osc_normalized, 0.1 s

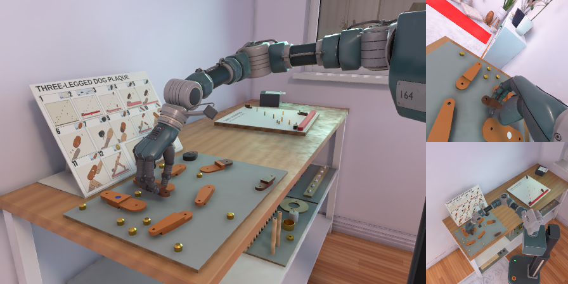R 618 -160 50, 0 0 -100, 80 60 0, 15, tips 16 32 124, 23 62 125, 6 61 125, -10 40 61, -21 40 55. Base. Camera 663 516 368, -24 -92 -31, -97 25 0

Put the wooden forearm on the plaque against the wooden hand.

[-0.099, -0.084, 0.052, 0.001, -0.002, -0.169, 1.00, 0.000, 0.000, 0.000, 0.000, 0.000, 0.000, 0.000, 0.000, 0.000, 0.000, 0.000, -0.009, 0.000, 0.000, 0.000, 0.000, 0.000, 0.000]
